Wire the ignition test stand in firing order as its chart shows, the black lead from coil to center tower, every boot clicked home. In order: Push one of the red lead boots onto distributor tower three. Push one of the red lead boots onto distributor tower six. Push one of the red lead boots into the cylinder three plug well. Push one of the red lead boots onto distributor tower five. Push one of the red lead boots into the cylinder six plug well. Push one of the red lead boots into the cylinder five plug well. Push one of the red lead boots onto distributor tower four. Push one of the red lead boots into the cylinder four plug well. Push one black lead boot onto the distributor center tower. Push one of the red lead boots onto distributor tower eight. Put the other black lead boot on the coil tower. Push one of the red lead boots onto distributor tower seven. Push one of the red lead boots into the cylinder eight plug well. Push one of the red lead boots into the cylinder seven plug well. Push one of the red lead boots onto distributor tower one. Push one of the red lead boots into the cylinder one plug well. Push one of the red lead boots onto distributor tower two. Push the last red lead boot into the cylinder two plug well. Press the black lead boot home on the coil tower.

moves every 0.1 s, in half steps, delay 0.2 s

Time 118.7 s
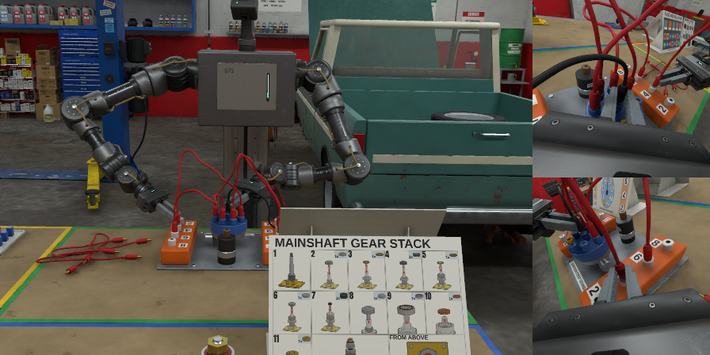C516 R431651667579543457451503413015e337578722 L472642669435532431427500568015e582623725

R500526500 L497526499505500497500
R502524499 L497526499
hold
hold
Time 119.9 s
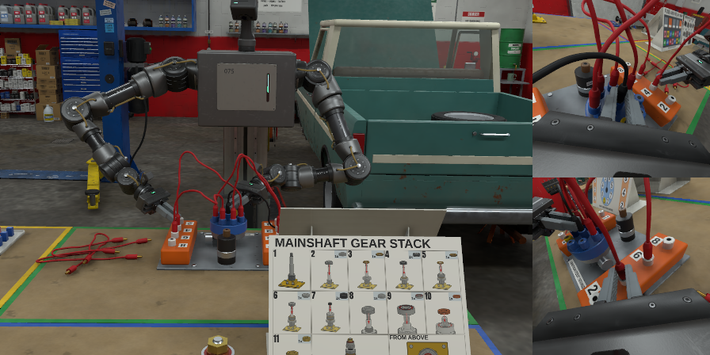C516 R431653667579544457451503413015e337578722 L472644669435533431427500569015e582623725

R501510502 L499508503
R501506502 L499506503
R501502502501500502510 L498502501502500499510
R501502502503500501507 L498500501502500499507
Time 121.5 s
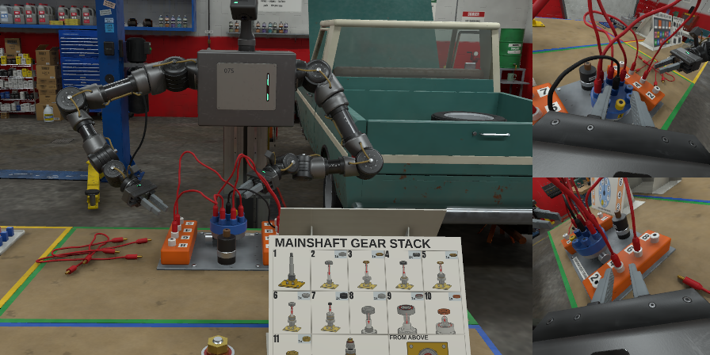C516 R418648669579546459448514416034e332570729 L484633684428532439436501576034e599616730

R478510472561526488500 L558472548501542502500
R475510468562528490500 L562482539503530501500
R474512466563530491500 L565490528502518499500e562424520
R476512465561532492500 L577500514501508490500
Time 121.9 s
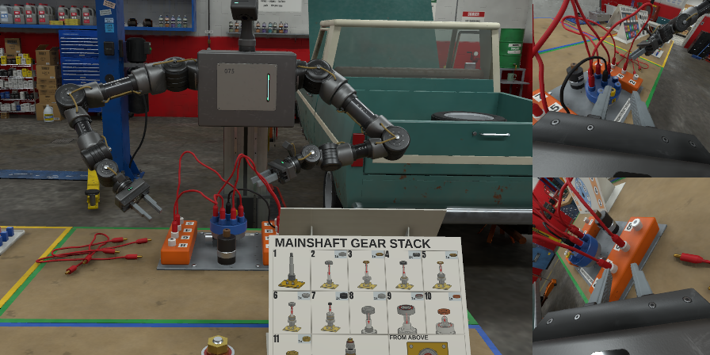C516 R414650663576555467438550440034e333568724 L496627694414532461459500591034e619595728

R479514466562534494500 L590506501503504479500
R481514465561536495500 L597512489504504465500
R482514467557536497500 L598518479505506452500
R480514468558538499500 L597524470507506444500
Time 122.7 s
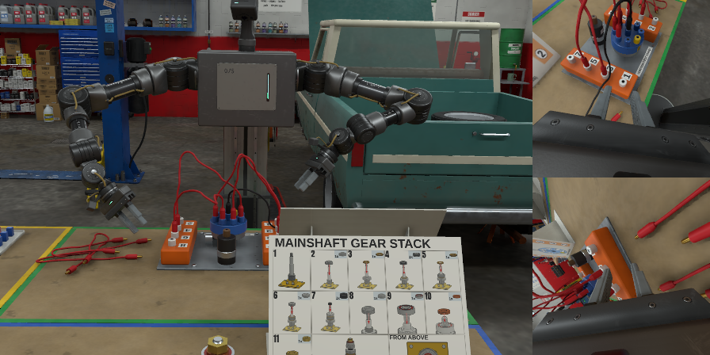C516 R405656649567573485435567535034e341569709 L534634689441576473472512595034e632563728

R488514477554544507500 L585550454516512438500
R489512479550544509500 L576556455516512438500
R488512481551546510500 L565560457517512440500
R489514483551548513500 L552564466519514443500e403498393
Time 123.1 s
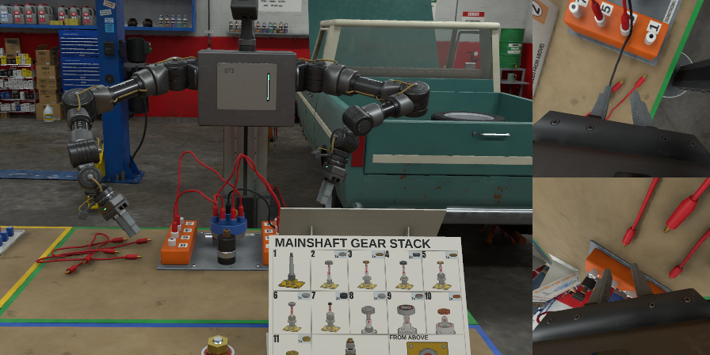C516 R402658644560579495451542576034e348570701 L552644680477596486485511598034e622557710

R493514485548546513500 L538562474518512449500e397500402
R495514489538540512500 L524556482513510461500e408502423
R495514492530532510500 L514548489507506474500
R497516495519518507500 L507540493503504486500
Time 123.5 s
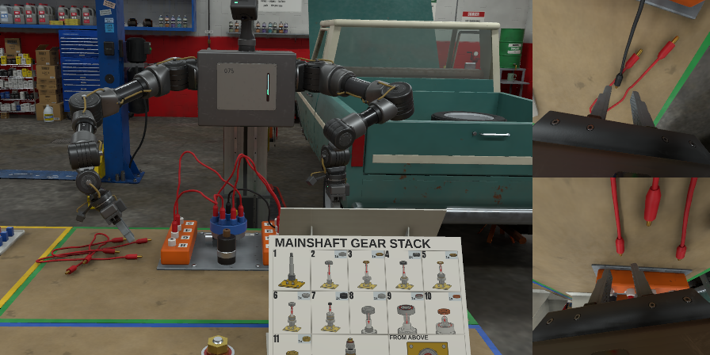C516 R401662641553584504478509597034e356571693 L561657674510599499496501600034e603558691

R499516498508506505500 L503532498
R500510500501502502500 L503518501
L501506502
hold
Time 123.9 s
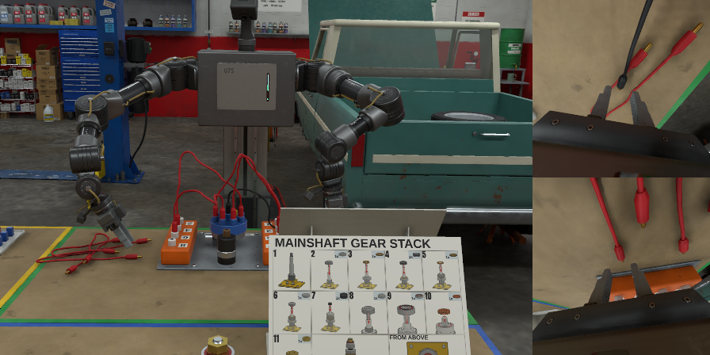C516 R400665640551586507487500599034e361573689 L562664673516599501498500600034e598562688

hold
hold
R500500500
hold
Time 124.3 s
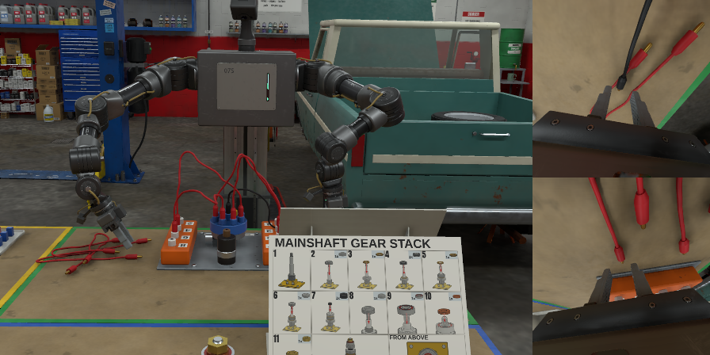C516 R400665640551586507487500599034e361573690 L562664673516599500498500600034e598562688

hold
hold
R502514503 L500512500500502500500
R506528506499500503500 L503526501500506500500
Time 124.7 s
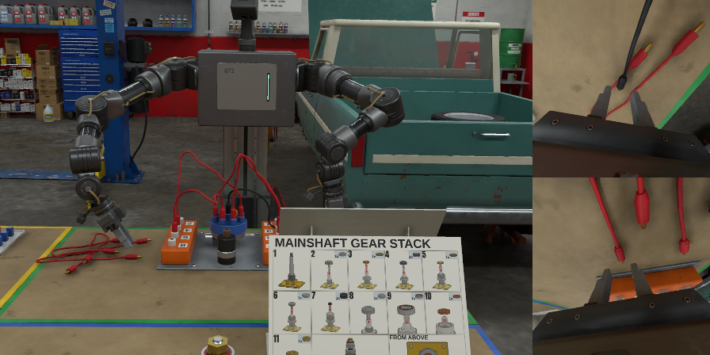C516 R400665640551586507487500599034e361573690 L562664673516599500498500600034e598562688

R505536504 L504534502
R503536501 L501536502
R501532502 L500532500
R500522500 L500524500
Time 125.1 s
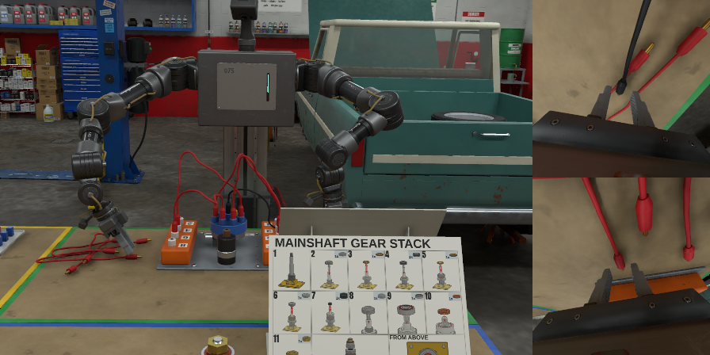C516 R401672641550586507487500599034e363577689 L562671673516599500501500600034e597566689

R500512500 L500512500
R500504500
hold
R500500500500502500466 L500500500500500500466
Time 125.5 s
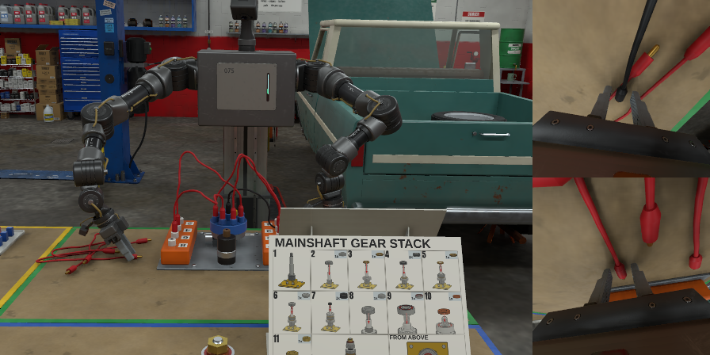C516 R401675640550586507487500599034e365579689 L562674673516599500501500600034e597568689

R500500500
R500500500500500500500
hold
hold
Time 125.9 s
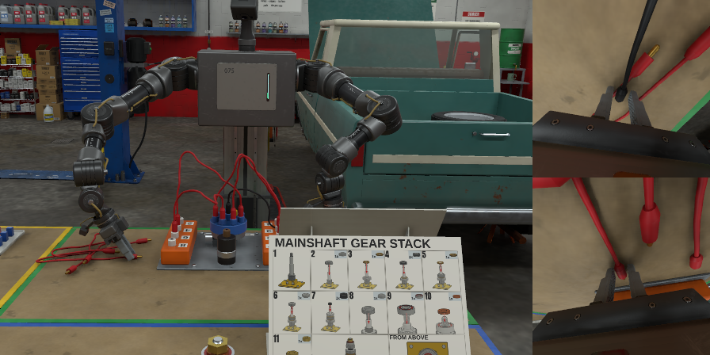C516 R401675640550586506488500599016e365579689 L562674673516599500501500600016e597568689

hold
R500496500 L500496500
R500486500 L500486500
R500474500 L500474500
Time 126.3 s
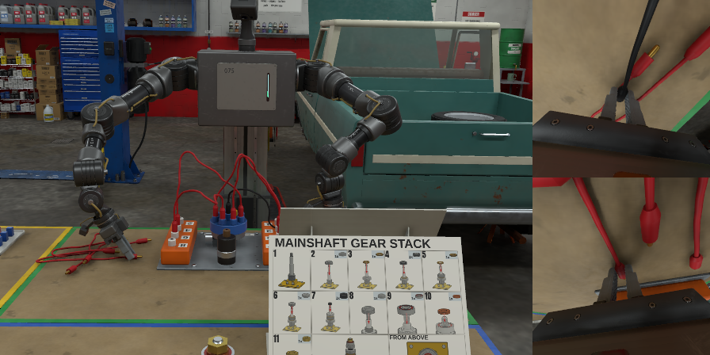C516 R401675640550586506487500599015e365579689 L562674673516599500501500600015e597568689

R500462500 L501462502
R501456502e476468503 L501456502
R501468502 L501470502
L500488500
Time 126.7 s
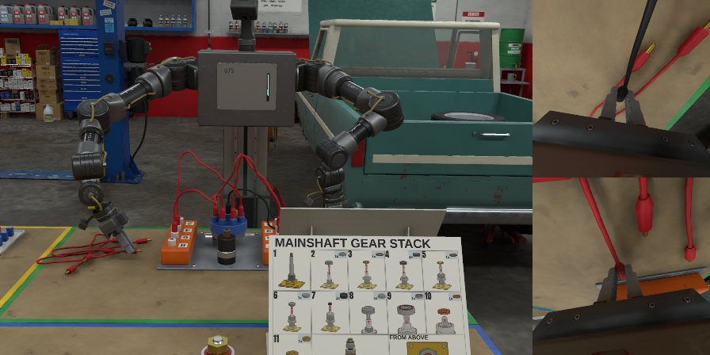C516 R401668640550586506488500599015e361574690 L562667673516599500501500600015e599564689

hold
hold
R500500500
hold
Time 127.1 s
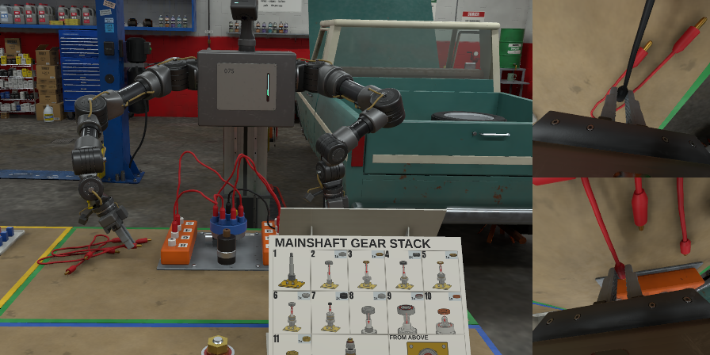C516 R401666640550586506487500599015e360573690 L562665673516599500501500600015e599563688

R498490501
R498472501
R498452501
R496434500
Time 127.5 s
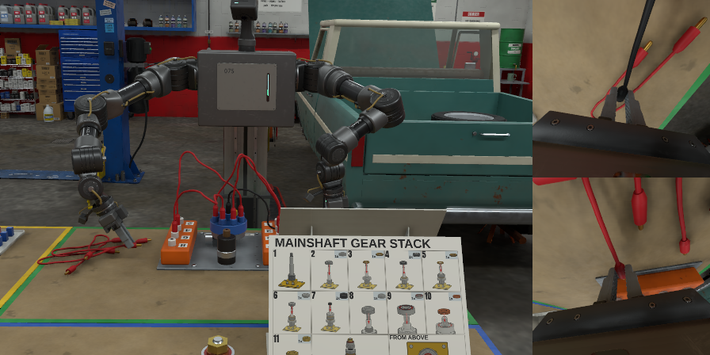C516 R401664641550586506488500599015e359571690 L562665673516599500501500600015e599563688

R490416499499498498500
R484402501498496497500
R476390503492490491500
R464386503484484482500
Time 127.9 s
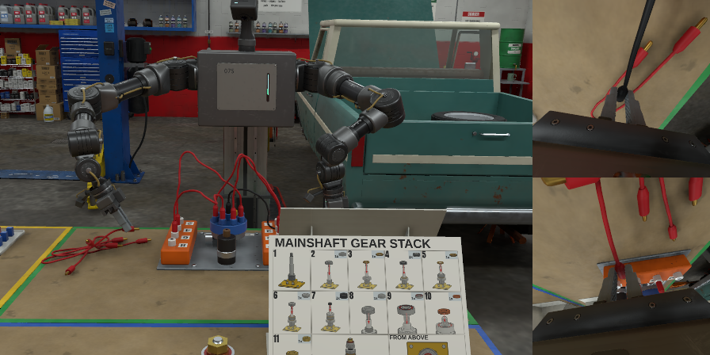C516 R398647640551586506486501599015e352562693 L562665673516599500501500600015e599563688

R457386503478480476500
R453388504476478473500
R450388503470476471500
R448392504469478472500
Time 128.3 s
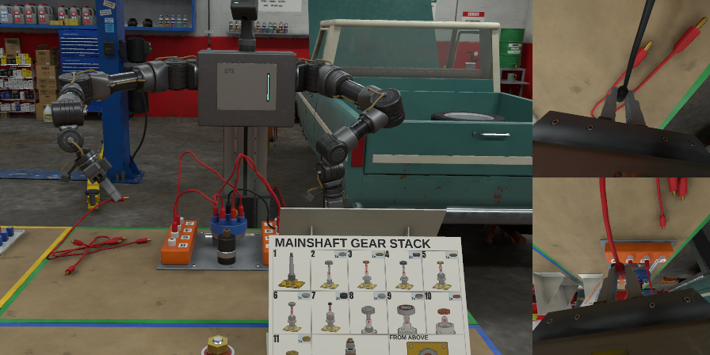C516 R390622641563578501475519595015e343552702 L562665673516599500501500600015e599563688

R446392503467478473500e479448527
R446394503467480473500e488438519
R443392503464482473500e495436515
R443394503464484476500
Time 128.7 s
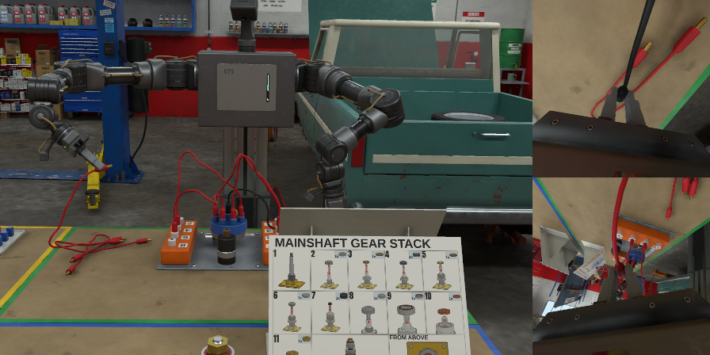C516 R378599642578563495467547582015e338541708 L562665673516599500501500600015e599563689

R444396504462486477500
R444394502462486477500 L500500500
R447396502460488478500
R454404502460490478500e491472524
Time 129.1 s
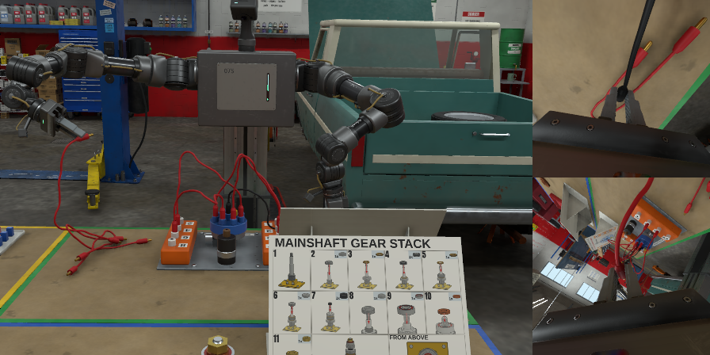C516 R365577642588545489470573562015e340528708 L562665673516599500501500600015e599563688

R463416504463492478500e478494537
R470428505467494481500e478506537
R479442504474498485500e481508533
R491454501486500492500e486502523
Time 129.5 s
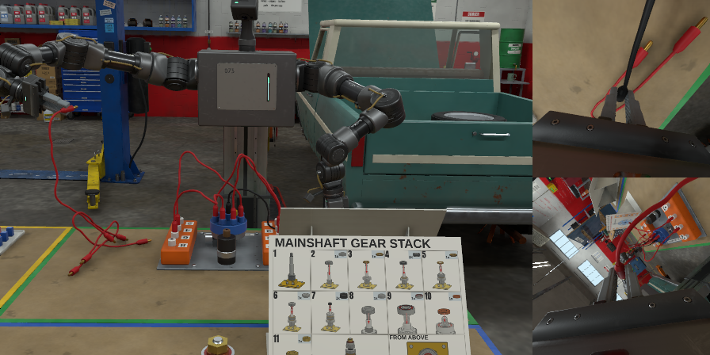C516 R357558643595528484479590538015e337525714 L562665673516599500501500600015e599563688

R499468498493500497500e495496510
hold
hold
hold
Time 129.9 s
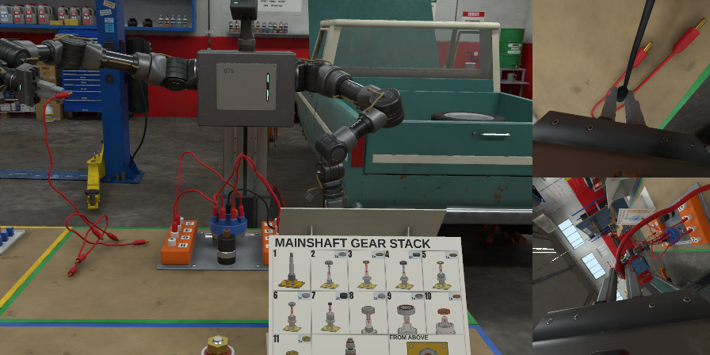C516 R356551643596523483483593531015e335525717 L562665673516599500501500600015e599563688

hold
hold
hold
hold
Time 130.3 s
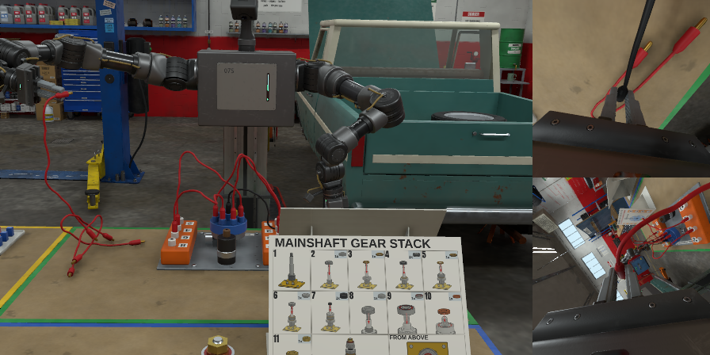C516 R355552643596523483483593531015e335525717 L562665673516599500501500600015e599563688

hold
hold
hold
R489482497499508506500
R477464493500520512500
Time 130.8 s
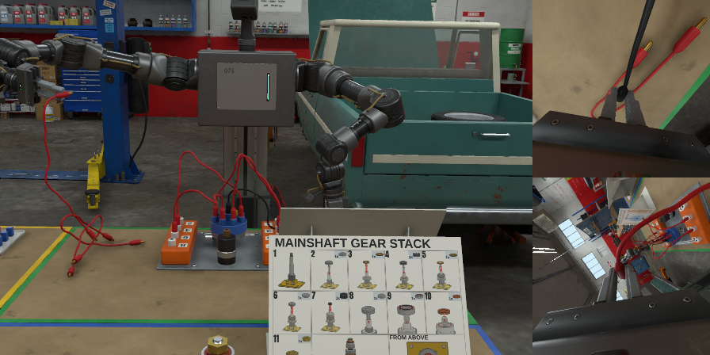C516 R356552643596523483483593531015e335525717 L562665673516599500501500600015e599563688

R467444488500538519500
R460432485500552526500
R456428485498558532500e479486565
R458434489500556531500e482502554
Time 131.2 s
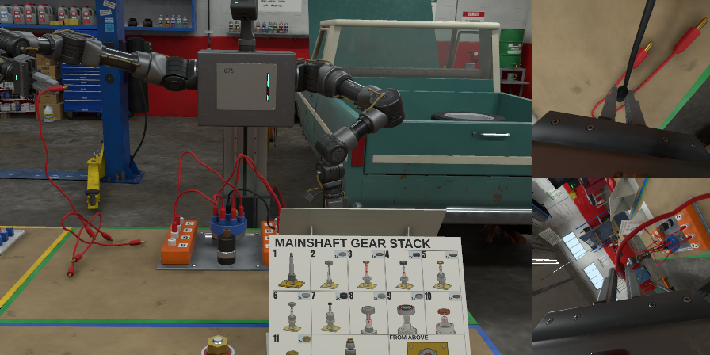C516 R350543640588533464480592535015e332519727 L562665673516599500501500600015e599563688

R464448492500544523500e487506536
R472462489500528514500e495498522
R485482491500514507500
R497492495
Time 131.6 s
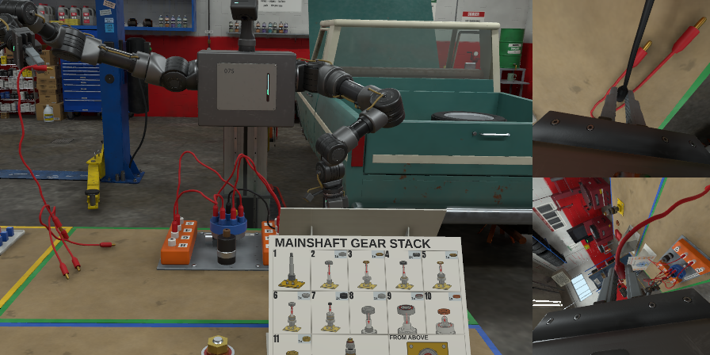C516 R342530639562546437478588543015e330519736 L562665674516599500501500600015e599563689

hold
hold
hold
hold
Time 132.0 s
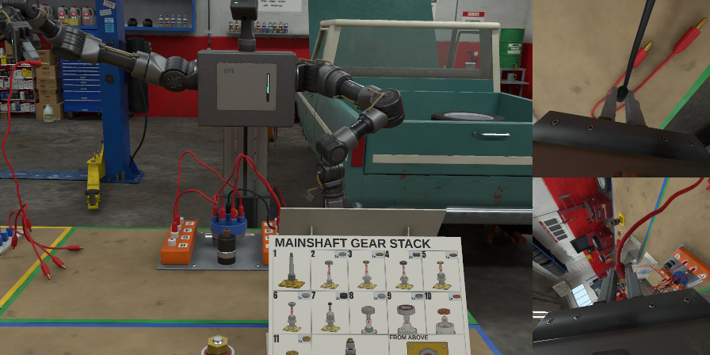C516 R341529638558548434478587544015e330519736 L562665673516599500501500600015e599563688

R503500501
hold
hold
hold
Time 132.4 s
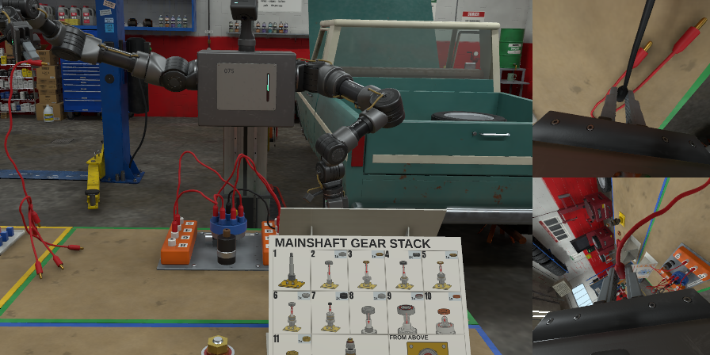C516 R341529638559548434478587544015e330519736 L562665673516599500501500600015e599563688

hold
hold
hold
hold
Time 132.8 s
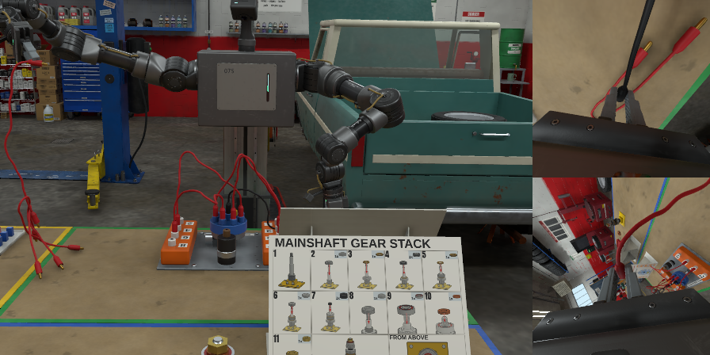C516 R341529638559548434478587544015e330519736 L562665673516599500501500600015e599563688

hold
hold
hold
R513484502
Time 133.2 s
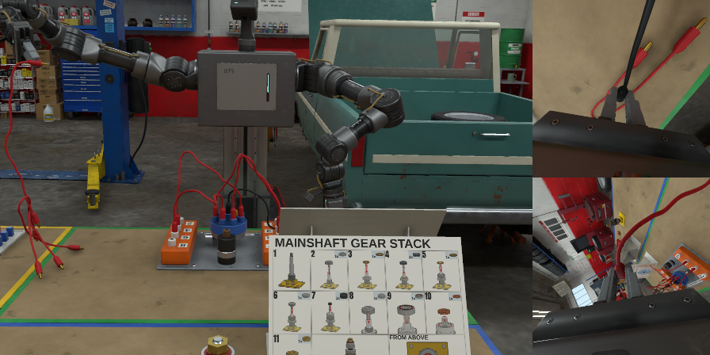C516 R341529638559548434478587544015e330519736 L562665673516599500501500600015e599563688

R525468503
R539452506
R550440509
R560430510
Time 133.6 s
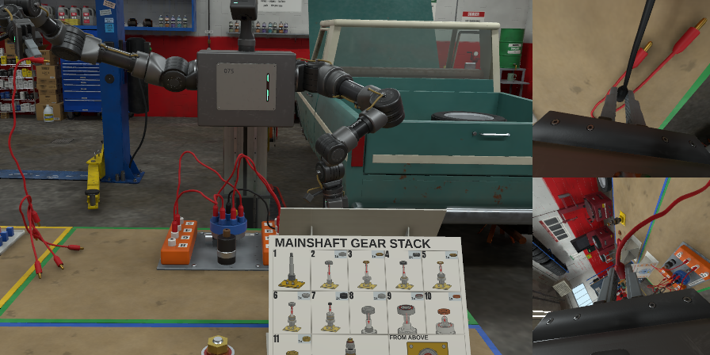C516 R344525638559548434478587544015e330517736 L562665673516599500501500600015e599563688

R560424510
R556430510
R547442508
R536456506
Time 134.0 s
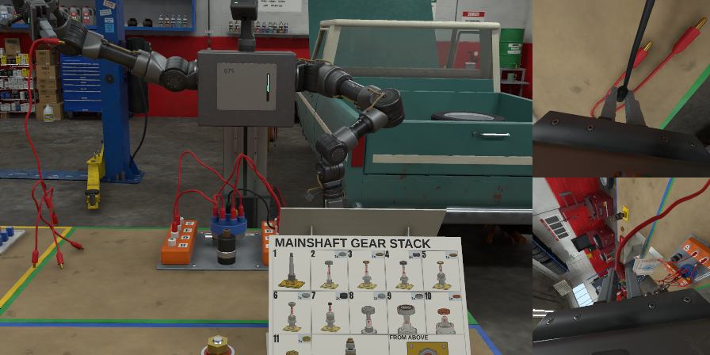C516 R356510640558548434478587544015e332511736 L562665673516599500501500600015e599563688

R525468503
R513482502
R504494502
hold
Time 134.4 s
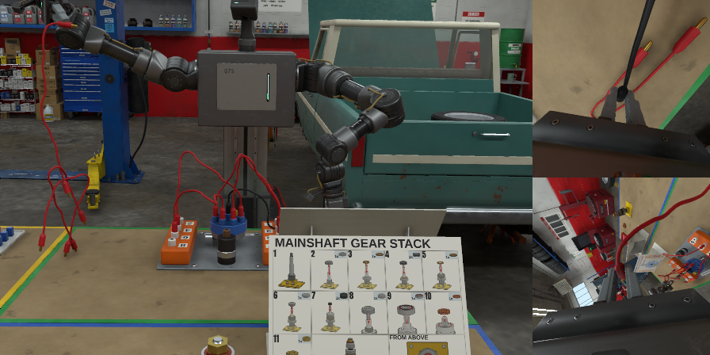C516 R363502641558548434478587544015e334507735 L562665673516599500501500600015e599563688

hold
hold
hold
hold
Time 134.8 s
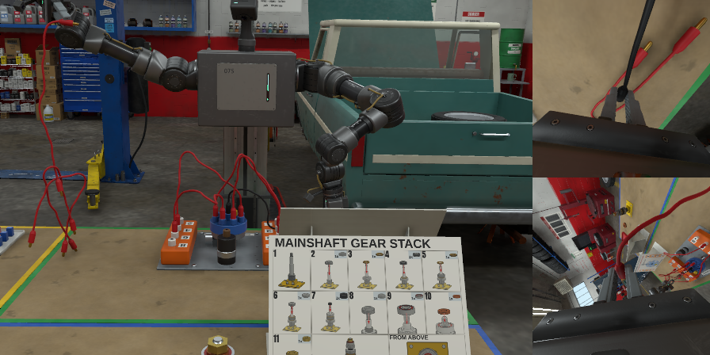C516 R363502641559548434478587544015e334507735 L562665673516599500501500600015e599563688

hold
hold
hold
hold
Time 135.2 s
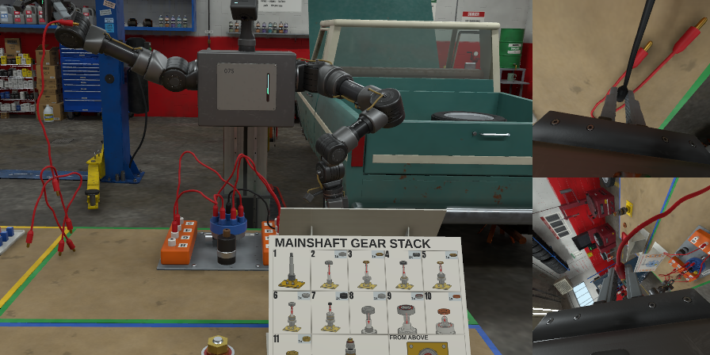C516 R363502641559548434478587544015e334507735 L562665673516599500501500600015e599563688

hold
hold
hold
hold
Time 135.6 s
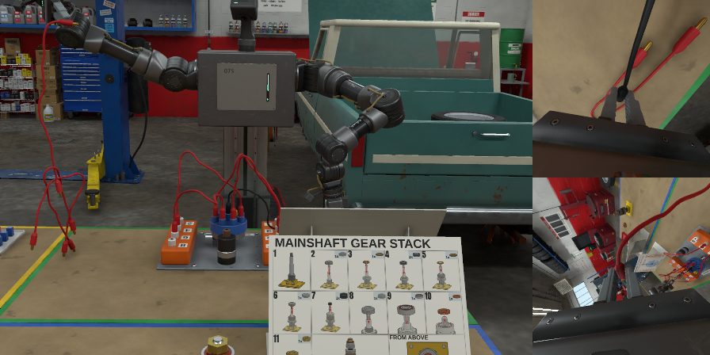C516 R363502641559548434478587544015e334507735 L562665673516599500501500600015e599563688

hold
hold
hold
hold
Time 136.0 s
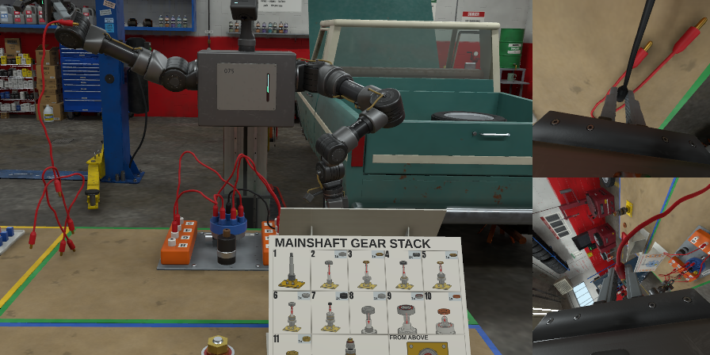C516 R363502641559548434478587544015e334507735 L562665673516599500501500600015e599563688

hold
hold
hold
hold
